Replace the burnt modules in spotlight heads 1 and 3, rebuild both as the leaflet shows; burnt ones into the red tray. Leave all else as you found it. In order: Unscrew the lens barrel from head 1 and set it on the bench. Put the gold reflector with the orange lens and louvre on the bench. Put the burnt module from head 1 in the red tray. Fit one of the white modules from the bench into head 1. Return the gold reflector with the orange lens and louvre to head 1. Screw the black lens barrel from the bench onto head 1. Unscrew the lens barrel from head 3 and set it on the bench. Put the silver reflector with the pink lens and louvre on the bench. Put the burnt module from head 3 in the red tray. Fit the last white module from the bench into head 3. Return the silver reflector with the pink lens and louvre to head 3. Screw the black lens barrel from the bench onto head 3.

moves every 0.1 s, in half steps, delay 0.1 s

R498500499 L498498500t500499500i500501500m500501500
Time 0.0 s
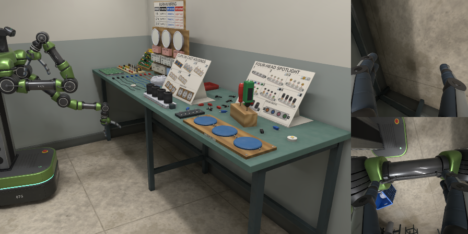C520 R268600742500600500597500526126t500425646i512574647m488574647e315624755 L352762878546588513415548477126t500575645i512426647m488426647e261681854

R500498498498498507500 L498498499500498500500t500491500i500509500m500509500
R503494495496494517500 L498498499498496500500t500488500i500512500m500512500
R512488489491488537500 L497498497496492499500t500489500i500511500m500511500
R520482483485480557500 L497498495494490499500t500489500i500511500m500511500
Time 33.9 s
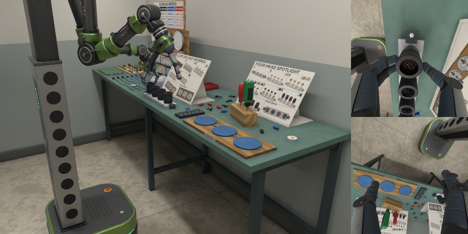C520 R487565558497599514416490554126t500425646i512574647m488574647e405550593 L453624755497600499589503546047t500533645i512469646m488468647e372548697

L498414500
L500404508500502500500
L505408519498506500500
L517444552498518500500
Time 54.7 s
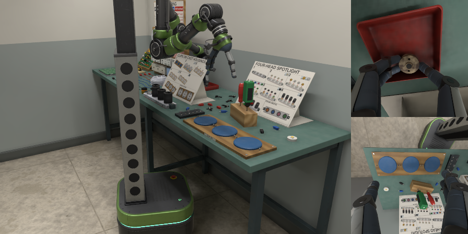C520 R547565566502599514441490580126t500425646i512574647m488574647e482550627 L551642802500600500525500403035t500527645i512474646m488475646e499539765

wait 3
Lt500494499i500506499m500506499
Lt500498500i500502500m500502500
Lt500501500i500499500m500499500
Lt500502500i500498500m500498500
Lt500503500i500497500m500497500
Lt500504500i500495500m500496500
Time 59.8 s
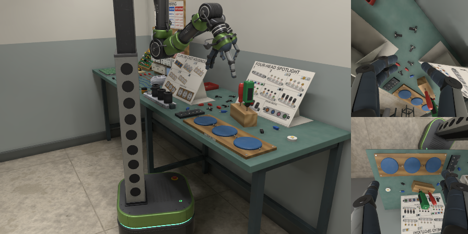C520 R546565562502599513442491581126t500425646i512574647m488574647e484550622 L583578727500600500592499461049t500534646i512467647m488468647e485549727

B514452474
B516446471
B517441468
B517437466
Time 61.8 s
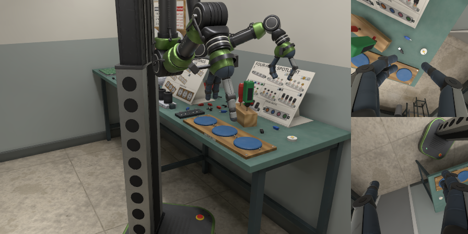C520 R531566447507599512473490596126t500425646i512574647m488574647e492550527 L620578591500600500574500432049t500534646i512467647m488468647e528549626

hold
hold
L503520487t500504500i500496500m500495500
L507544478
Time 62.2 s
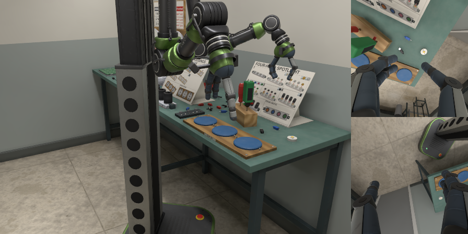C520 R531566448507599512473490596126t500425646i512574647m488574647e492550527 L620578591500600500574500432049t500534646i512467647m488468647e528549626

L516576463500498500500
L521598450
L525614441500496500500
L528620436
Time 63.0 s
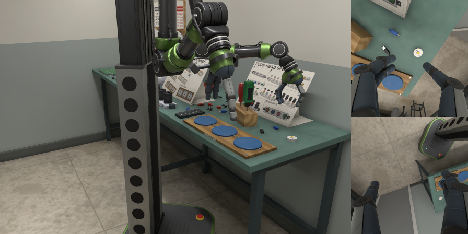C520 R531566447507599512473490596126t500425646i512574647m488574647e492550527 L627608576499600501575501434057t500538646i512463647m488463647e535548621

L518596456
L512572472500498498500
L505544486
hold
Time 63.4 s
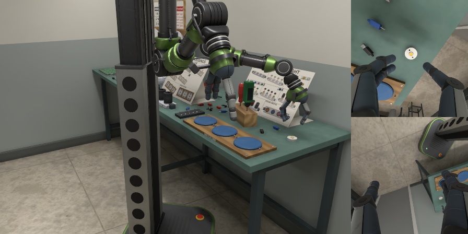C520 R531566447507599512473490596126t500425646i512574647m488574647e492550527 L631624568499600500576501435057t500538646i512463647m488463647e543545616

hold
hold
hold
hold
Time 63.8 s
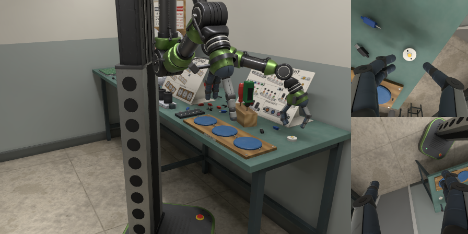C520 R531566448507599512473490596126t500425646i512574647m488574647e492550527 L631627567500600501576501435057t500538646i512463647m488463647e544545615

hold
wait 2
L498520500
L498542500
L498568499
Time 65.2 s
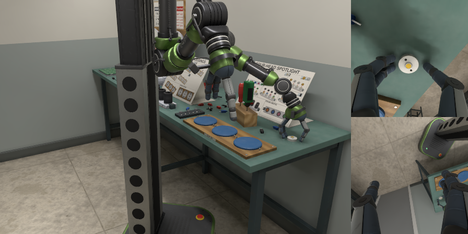C520 R531566447507599512473490596126t500425646i512574647m488574647e492550527 L631643566500600500576500435057t500538646i512463647m488463647e552541611

Lt500496500i500504500m500504500
Lt500488500i500512500m500512500
Lt500488500i500512500
Lt500496500i500507500m500508500
Lt500496499i500503499m500504499
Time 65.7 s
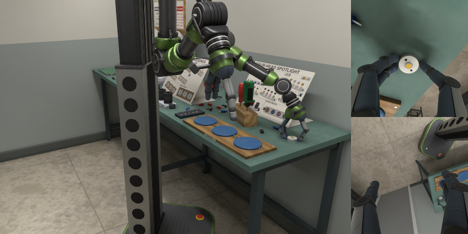C520 R531566448507599512473490596126t500425646i512574647m488574647e492550527 L631643566500600500576500435040t500529646i512472647m488470647e553541611

Lt500492497i500505498m500505498
Lt500488496i500508498m500507498
hold
L496494501i500509498m500508498
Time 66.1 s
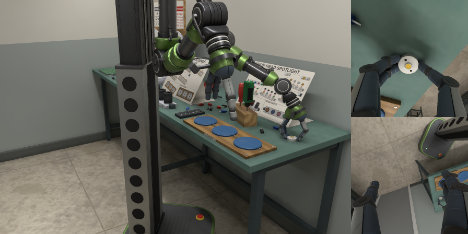C520 R531566447507599512473490596126t500425646i512574647m488574647e492550527 L631643566500600500576500435036t500526644i512473646m488473646e553541611

L490478502500502500500t500491498
L482456500500506500500
L457434502500516500500
L431420502500528500500
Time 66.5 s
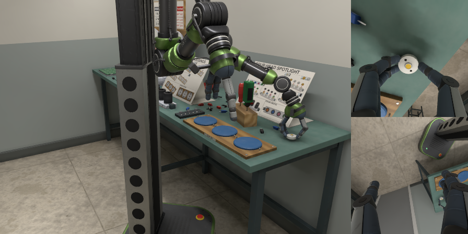C520 R531566447507599512473490596126t500425646i512574647m488574647e492550527 L630641566500600500576499435035t500526645i512473646m488473646e550542612

L410412503500536500500
L400408502500540500500
L398406502500540500500
L398406502500540502500
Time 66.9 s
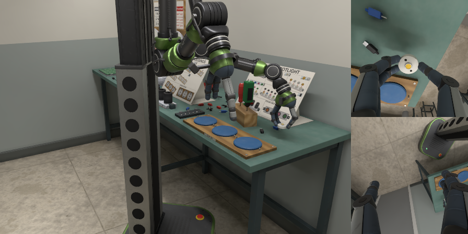C520 R531566448507599512473490596126t500425646i512574647m488574647e492550527 L616626566501600500562499421035t500526645i512474646m488473646e534548620

L400408502500540502500
L399408500500540502500
L402412501500540502500
L405416500500538502500
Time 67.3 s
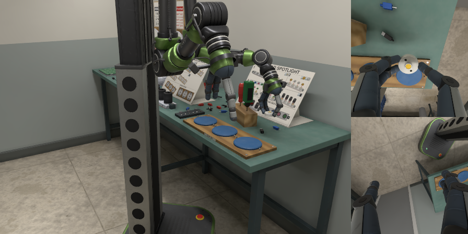C520 R531566447507599512473490596126t500425646i512574647m488574647e492550527 L601611567501600500544499410035t500526645i512474646m488473646e520550627

L422430502500532502500
L441448502499524502500
L465468500
hold
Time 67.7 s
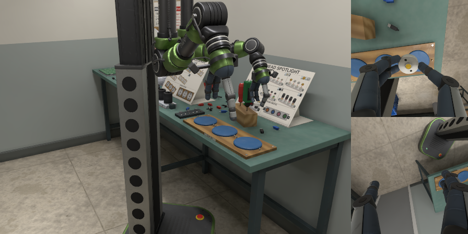C520 R531566448507599512473490596126t500425646i512574647m488574647e492550527 L589601567501600500528500404035t500526645i512474646m488473646e512550631

hold
hold
hold
B498501501
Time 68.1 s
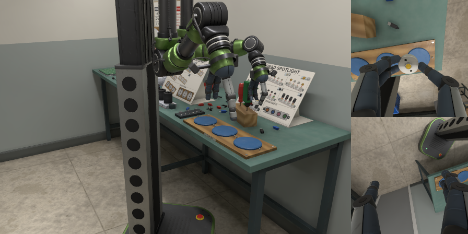C520 R531566447507599512473490596126t500425646i512574647m488574647e492550527 L588599566500600499526499403035t500526645i512474646m488473646e512550632

B494504505
B487509511
L495498505 B480513518
B473518524
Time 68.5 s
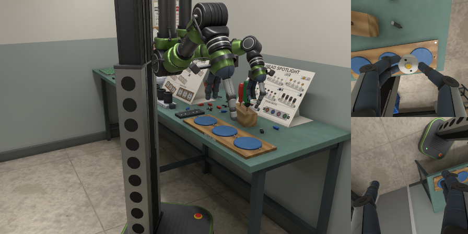C520 R531566450506599513471490595126t500425646i512574647m488574647e491550529 L586600571499600500528500404035t500526645i512474646m488473646e509550634

B466522529
B460526534
B454528539
B449531543
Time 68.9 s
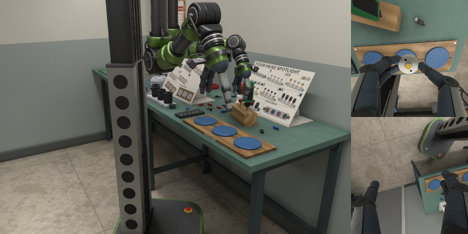C520 R529565468505599513462490592126t500425646i512574647m488574647e483550541 L573599592500600499536500407035t500526645i512474646m488473646e493550647

B445533546
B442535550
B439537553
B436539554
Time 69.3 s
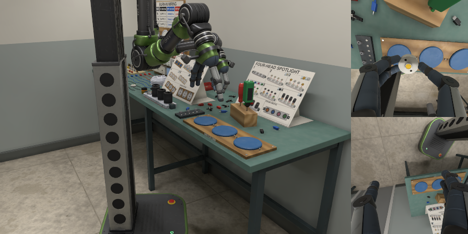C520 R525566488504599513452490587126t500425646i512574647m488574647e469550557 L554599617500600499547500412035t500526645i512474646m488473646e465550664

B435539555
B435539555
B436539555
L500500498502500500500 B437538553
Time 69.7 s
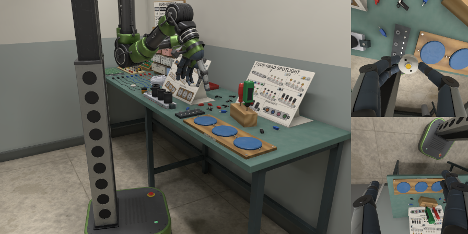C520 R513565519501599514438490577126t500425646i512574647m488574647e449550575 L519599651500600499562499421035t500526645i512474646m488473646e428550680

L500500498 B439536552
B443534549
B447533546
B451531541
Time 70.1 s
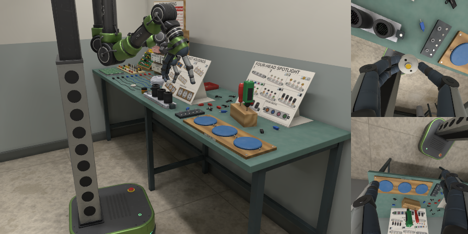C520 R501565540500599514428490569126t500425646i512574647m488574647e428550589 L490599672500600500571500430035t500526645i512474646m488473646e392550689

B456527537
B462523532
B469520528
B475517522
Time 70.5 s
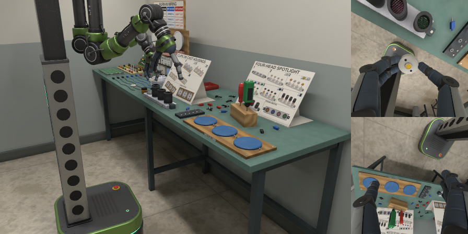C520 R488565558498599514420490560126t500425646i512574647m488574647e411550597 L461599687500600500579500439035t500526645i512474646m488473646e364550693

B482512516
B489507509
hold
hold
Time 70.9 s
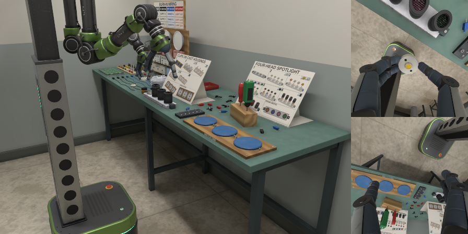C520 R483565563498599514418490556126t500425646i512574647m488574647e403550600 L451599691500600500582499442035t500526645i512474646m488473646e352550693

hold
hold
hold
hold
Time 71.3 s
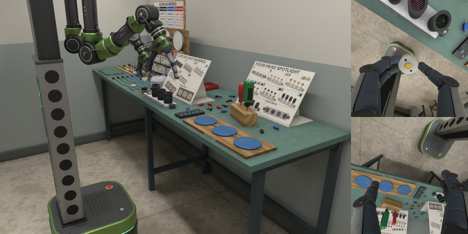C520 R484566563497599514418490556126t500425646i512574647m488574647e403550600 L453600691500600500582500442035t500526645i512474646m488473646e352550694

L495504524500494500500
L498512552500486500500
L503522588500476500500
L503528613500470500500
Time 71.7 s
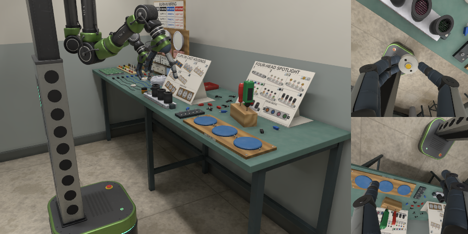C520 R484565563497599514418490556126t500425646i512574647m488574647e403550600 L452601696500600500584500445035t500526645i512474646m488473646e352550693

L502532627502466500500
L500534636502464500500
L499534638502462500500
L499534640502462500500
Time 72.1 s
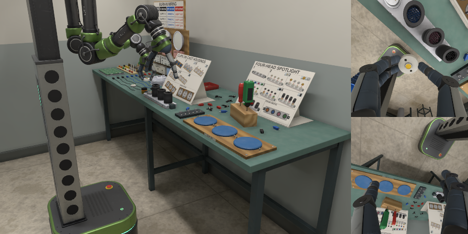C520 R484566563497599514418490556126t500425646i512574647m488574647e403550600 L453606715500600499592500462035t500526645i512474646m488473646e355550693

L501536640502462500500
L503534639502462500500
L502534635502462500500
L501532630502464500500
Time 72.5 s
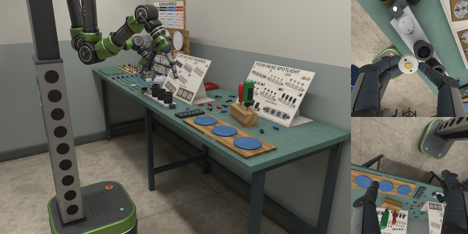C520 R484566563497599514418490556126t500425646i512574647m488574647e403550600 L453612738500600499598500482035t500526645i512474646m488473646e361550696

L499526607502472500500
L499518581502478500500
L497510548
hold
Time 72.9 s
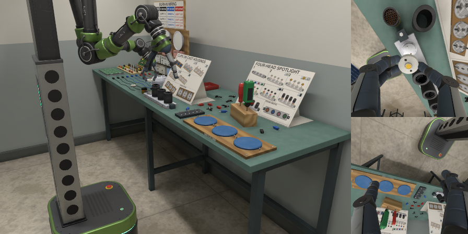C520 R484565563497599514418490556126t500425646i512574647m488574647e403550600 L454616753500600499600500497035t500526645i512474646m488473646e368549702

hold
Lt500491498i500510497
hold
hold
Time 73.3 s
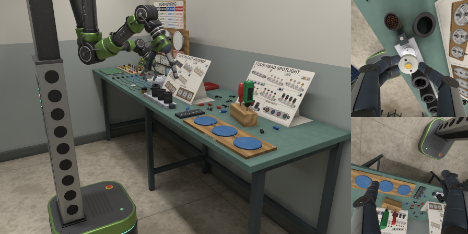C520 R484565563497599514418490557126t500425646i512574647m488574647e403550600 L454617756500600500600500499035t500526645i512474646m488473646e369549703

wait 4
L500498498
hold
hold
hold
L500516498500498500500
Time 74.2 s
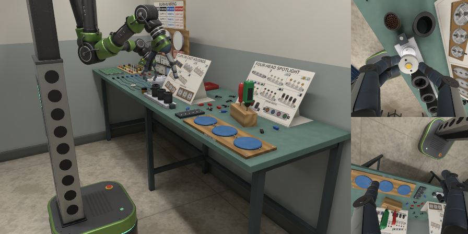C520 R484565563497599514418490556126t500425646i512574647m488574647e403550600 L454616756500600500600500499035t500526645i512474646m488473646e369549703

L499538496
L498564492500496500500
L498580492500494500500
L498576492
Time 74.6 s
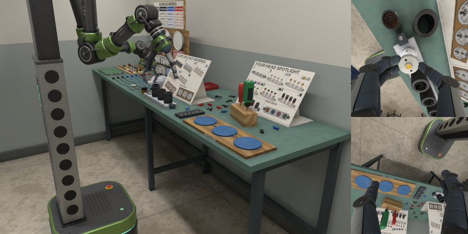C520 R484565563497599514418490556126t500425646i512574647m488574647e403550600 L454621756500600500600500500035t500526645i512474646m488473646e369549703

L499560496
L500536498
hold
L498504499
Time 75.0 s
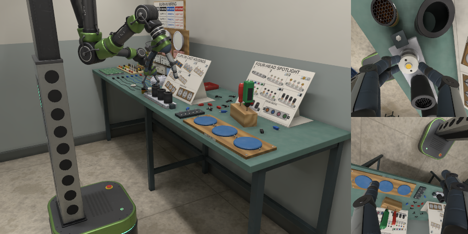C520 R484565563497599514418490556126t500425646i512574647m488574647e403550600 L454632755500600500600500502035t500526645i512474646m488473646e371548705

hold
hold
L498500499
L498504500
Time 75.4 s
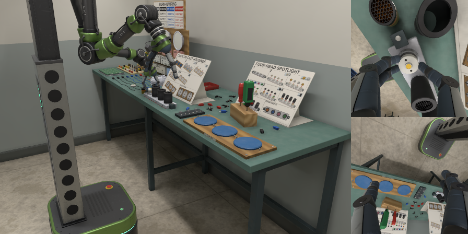C520 R484565563497599514418490556126t500425646i512574647m488574647e403550600 L454633755500600500600500502035t500526645i512474646m488473646e372548705

L498508499
L498510500
L498512499
L498512499
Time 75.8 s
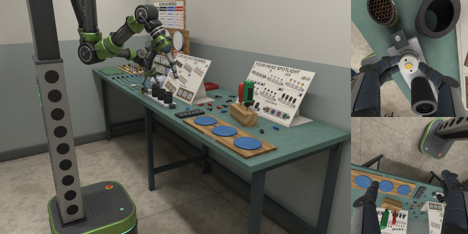C520 R484566563497599514418490556126t500425646i512574647m488574647e403550600 L454634755500600500600500502035t500526645i512474646m488473646e372548705

L498510499
hold
hold
hold
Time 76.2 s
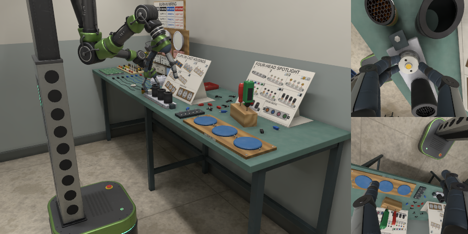C520 R484565563497599514418490556126t500425646i512574647m488574647e403550600 L454635755500600500600500502035t500526645i512474646m488473646e372548706

hold
L498500500
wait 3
Lt500494499i500505499m500504500
Lt500499500i500501500m500501500
Lt500501500i500499500m500499500
Lt500503500i500498500m500498500
Lt500504500i500497500m500496500
Lt500507500i500494500m500494500
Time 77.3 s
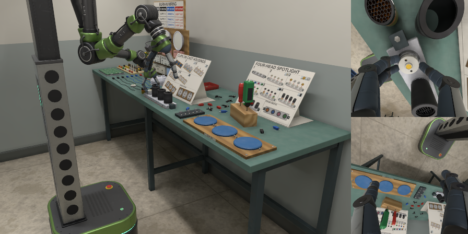C520 R484566563497599514418490557126t500425646i512574647m488574647e403550600 L454635755500600500600500502039t500528645i512472646m488472646e372548706

Lt500507500i500493500m500494500
hold
hold
hold
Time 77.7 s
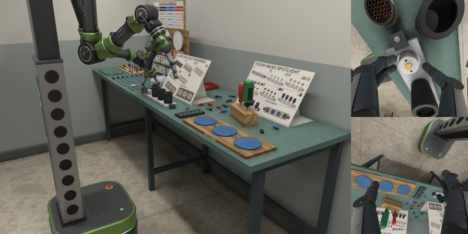C520 R484565563497599514418490556126t500425646i512574647m488574647e403550600 L454635755500600500600500502053t500536645i512465646m488465646e372548706

L500490498
L500468498
L495444503500498500500
L484426520500490500500
L473428542500478500500
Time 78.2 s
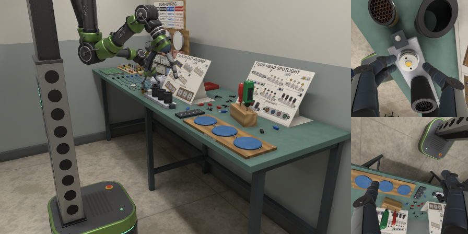C520 R484566563497599514418490556126t500425646i512574647m488574647e403550600 L454632755500600500600500503054t500536645i512465646m488465646e371548705

L460456565500466500500
L450490582500456500500
L446512589500452500500
L447520587500454500500
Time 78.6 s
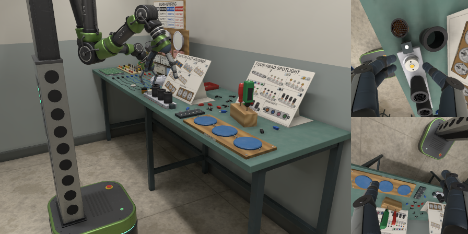C520 R484566563497599514418490556126t500425646i512574647m488574647e403550600 L449623763500600500598500518054t500536645i512465646m488465646e369549704

L455516571500462500500
L467512551502472500500
hold
hold
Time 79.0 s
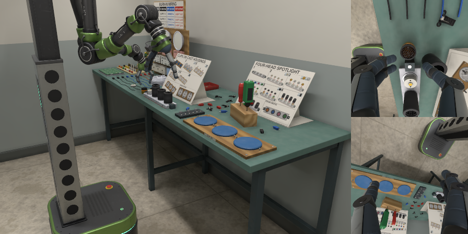C520 R484565563497599514418490556126t500425646i512574647m488574647e403550600 L442626776501600499592500540054t500536645i512465646m488465646e369548707

hold
L498498500
hold
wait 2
L496516499
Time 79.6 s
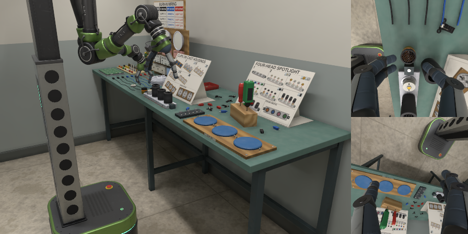C520 R484565563497599514418490556126t500425646i512574647m488574647e403550600 L441627777500600500591499542054t500536645i512465646m488465646e369548707

L496534499498500500500
L495554497
L496560499
L496560499
